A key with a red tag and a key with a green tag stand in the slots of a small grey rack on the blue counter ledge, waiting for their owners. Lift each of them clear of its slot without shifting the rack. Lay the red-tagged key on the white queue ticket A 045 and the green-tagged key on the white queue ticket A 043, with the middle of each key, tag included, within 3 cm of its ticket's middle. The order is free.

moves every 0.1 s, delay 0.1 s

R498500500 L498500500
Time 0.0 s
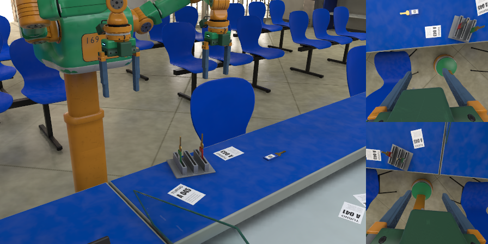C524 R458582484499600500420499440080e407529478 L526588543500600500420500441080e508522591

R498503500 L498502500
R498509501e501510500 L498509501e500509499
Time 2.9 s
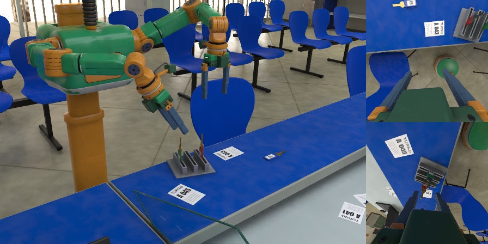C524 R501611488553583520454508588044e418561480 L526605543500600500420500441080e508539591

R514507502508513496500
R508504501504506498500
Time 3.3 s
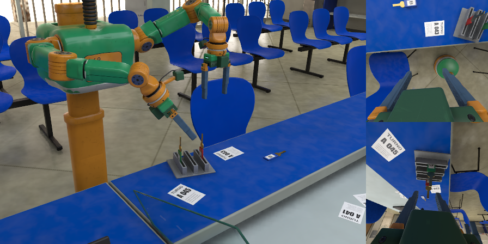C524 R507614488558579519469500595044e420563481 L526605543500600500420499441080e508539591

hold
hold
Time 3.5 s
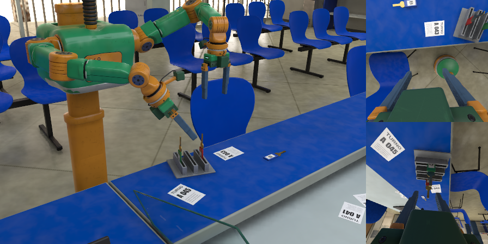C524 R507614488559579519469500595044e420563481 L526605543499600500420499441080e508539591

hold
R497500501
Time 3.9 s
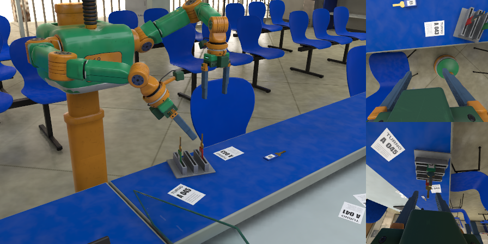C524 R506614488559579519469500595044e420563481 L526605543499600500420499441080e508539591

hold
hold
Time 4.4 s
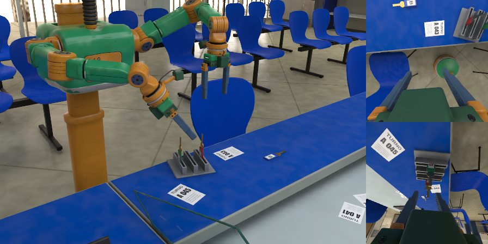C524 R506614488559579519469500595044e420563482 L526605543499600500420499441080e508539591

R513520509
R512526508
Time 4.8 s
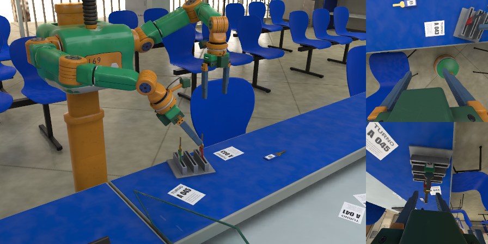C524 R512621492558579520469500595044e425568486 L526605543500600500420500441080e508539591

R501521501
R500513501
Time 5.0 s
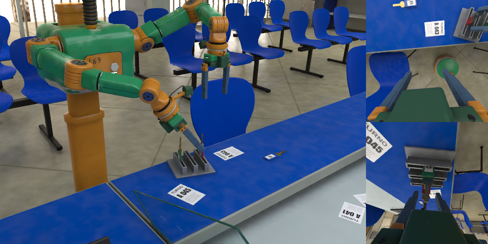C524 R513628492558579519469500595044e428573490 L526605543500600500420500441080e508539591

R499507501
R498503501
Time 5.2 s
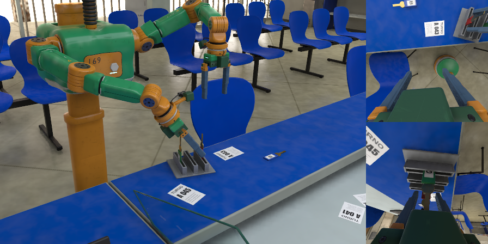C524 R514630493558579519469500595044e429574491 L526605543500600500420500441080e508539591

hold
hold
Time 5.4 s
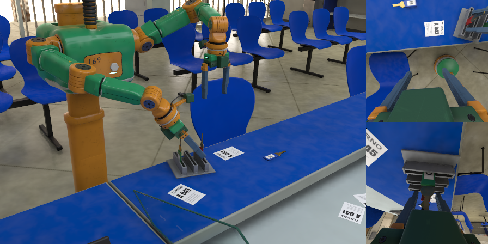C524 R514631493559579519469500595044e429574491 L526605543500600500420499441080e508539591

hold
R498500500500500500473
hold
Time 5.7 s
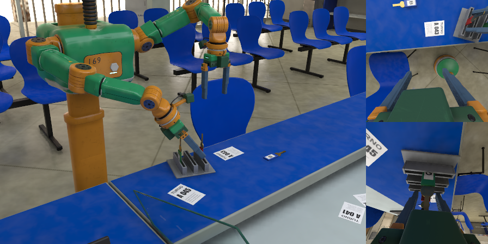C524 R514631492559579519469500595044e429574491 L526605543499600500420499441080e508539591

hold
hold
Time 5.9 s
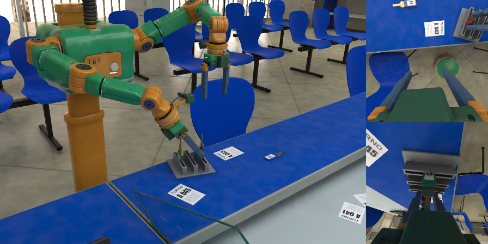C524 R514631492558579519469500595023e429574491 L526605543499600500420499441080e508539591

hold
R498499501500500500492
hold
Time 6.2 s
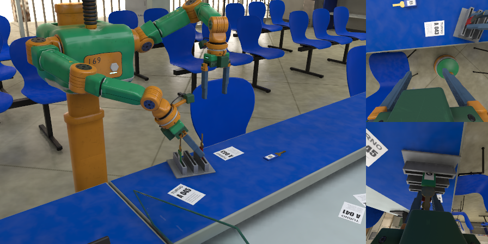C524 R514631492558579519469500595023e429574491 L526605543499600500420499441080e508539591

hold
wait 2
R497499501
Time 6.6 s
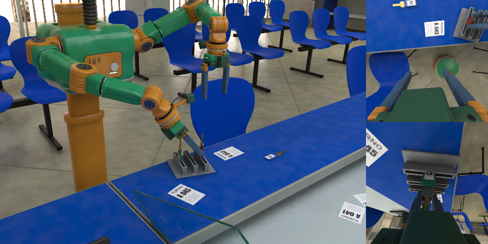C524 R514631492558579519469500595023e429574491 L526605543499600500420499441080e508539591

hold
R497499501
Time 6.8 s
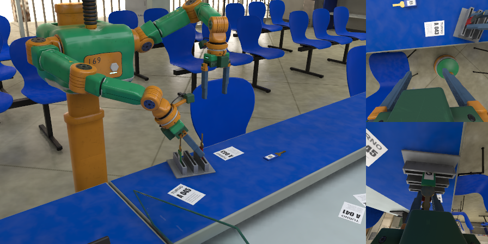C524 R514631492558579519469500595023e429574491 L526605543499600500420499441080e508539591

hold
hold
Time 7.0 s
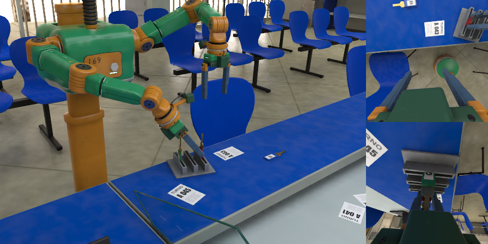C524 R514631493558579519469500595023e429574491 L526605543499600500420499441080e508539591

R498496501
R498493501
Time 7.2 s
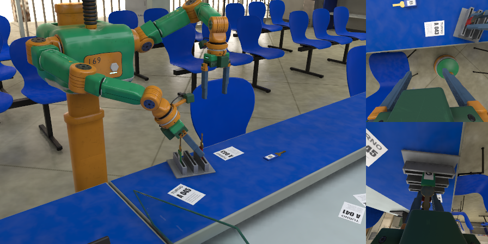C524 R514631493558579519469500595023e429574491 L526605543499600500420499441080e508539591

R497490501
R497487501
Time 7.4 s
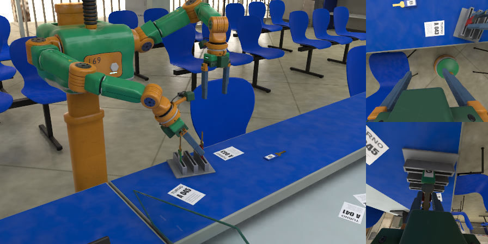C524 R514629493558579519469500595023e429573490 L526605543499600500420499441080e508539591

R498483501
R498480500499499499500
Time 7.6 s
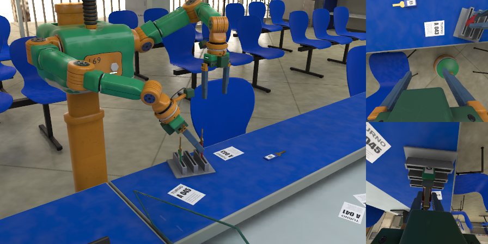C524 R514626493558579519469500595023e428572489 L526605543499600500420499441080e508539591

R497476498495496499500
R496473495489491500500
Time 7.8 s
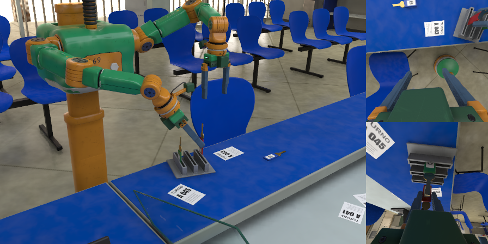C524 R514621492558579518467503594023e427568488 L526605543499600500420499441080e508539591

R494474491480484501500
R492477486471478501500
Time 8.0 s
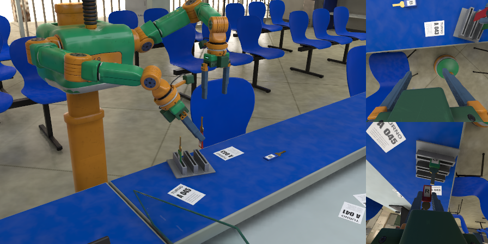C524 R513616491557581515460511591023e427566488 L526605543499600500420499441080e508539591

R490483480467473502500
R489488474465471504500
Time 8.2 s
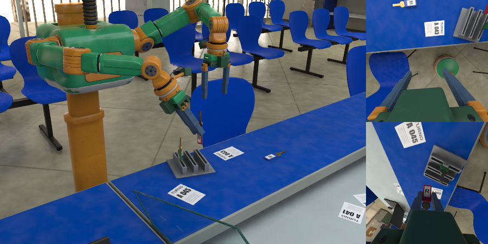C524 R511611486554584503441535573023e427559488 L526605543499600500420499441080e508539591

R487493470464470505500
R486498468464470506500
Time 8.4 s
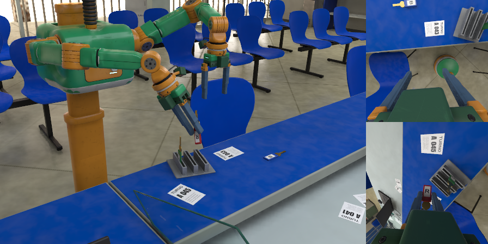C524 R509610480552585493426549547023e426557487 L526605543499600500420499441080e508539591

R486503468465470508500
R487508468465470509500
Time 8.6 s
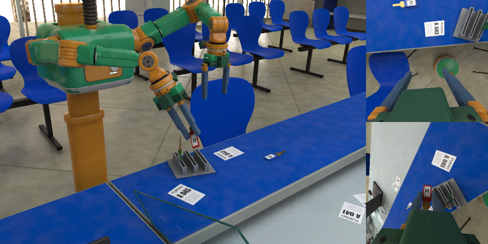C524 R507611473551584482417553516023e425556486 L526605543499600500420499441080e508539591

R487513469465470510500
R488517470465470511500
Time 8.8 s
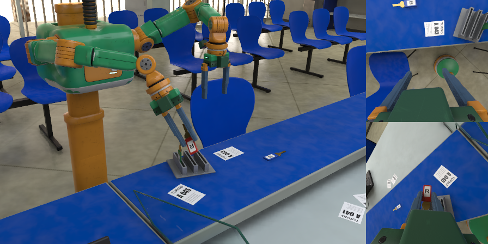C524 R504613466550582472414548484023e423556484 L526605543499600500420499441080e508539591

R489520474466471512500
R491523478467473513500
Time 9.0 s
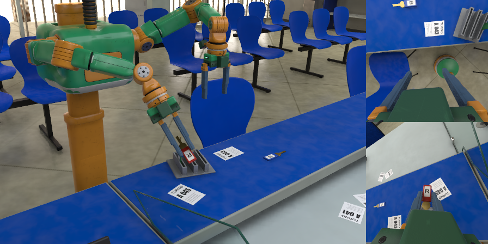C524 R503617460551578462417533455023e422558484 L526605543499600500420499441080e508539591

R493526483471477512500
R494527488478482509500
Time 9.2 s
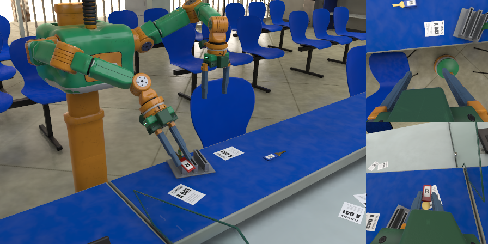C524 R502623455552573455425514436023e423560484 L526605543500600500420499441080e508539591

R496525493486489506500
R497520497493495503500
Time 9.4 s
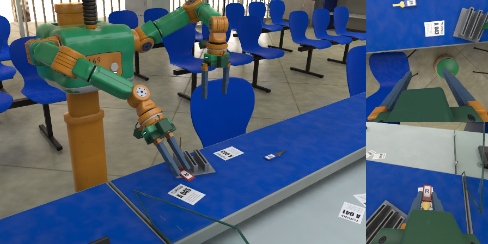C524 R501627454553570452430504429023e423562484 L526605543499600500420499441080e508539591

R498511499
hold
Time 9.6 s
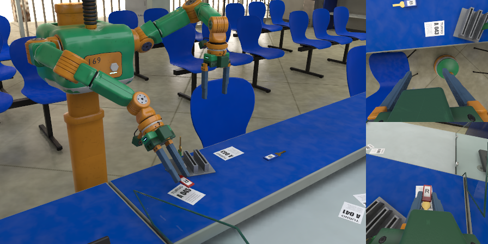C524 R501631453553569451432500427023e424565485 L526605543500600500420499441080e508539591

hold
hold
R504503498e502513503
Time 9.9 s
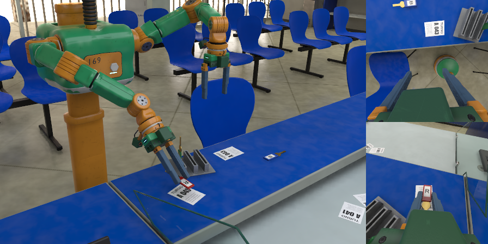C524 R501631453553569451432500427023e424565485 L526605543499600500420499441080e508539591

R509508495e507522508
R510514494
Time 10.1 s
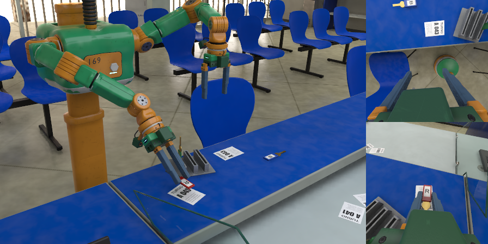C524 R503632452553570451432500427023e425570486 L526605543500600500420499441080e508539591

R508516495
R504514497499500500500
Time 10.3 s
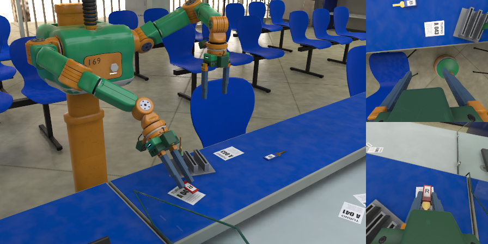C524 R505636451553570451432501427023e428574489 L526605543500600500420499441080e508539591

R500509500
R498504501
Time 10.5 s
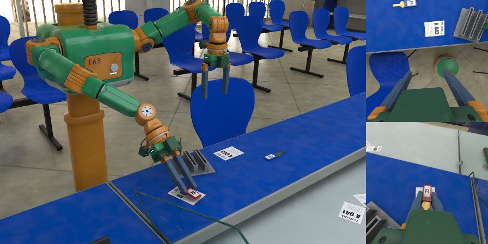C524 R506639450552569451432500427023e429577491 L526605543500600500420500441080e508539591

R497501501500500499521
hold
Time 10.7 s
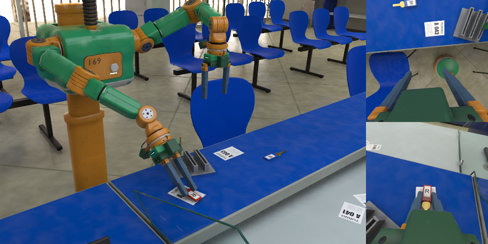C524 R507639450553569451432500427023e429577492 L526605543500600500420499441080e508539591

hold
hold
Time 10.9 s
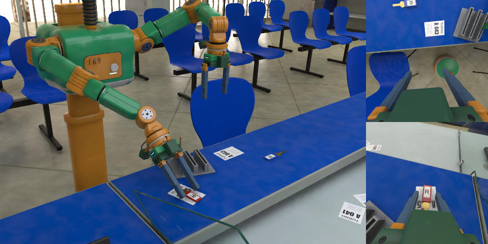C524 R506639451553569451432500427044e429577491 L526605543499600500420499441080e508539591

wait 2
R496493502
R494487504
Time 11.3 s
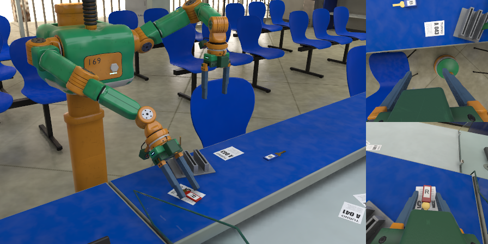C524 R506639451553569451432500427044e429577491 L526605543499600500420499441080e508539591

R492479507
R490474509
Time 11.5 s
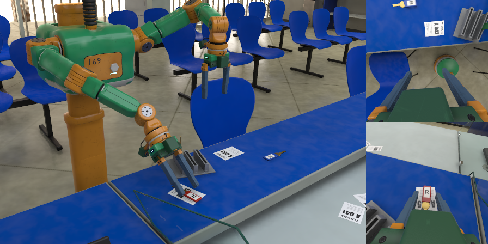C524 R505636451553569451432500427044e426572487 L526605543499600500420499441080e508539591

R489467511
R488463511
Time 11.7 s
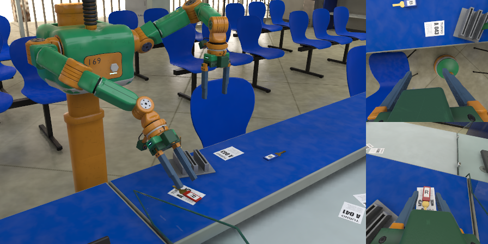C524 R503630453553569450432500427044e424566484 L526605543499600500420499441080e508539591

R489464510
R490468509
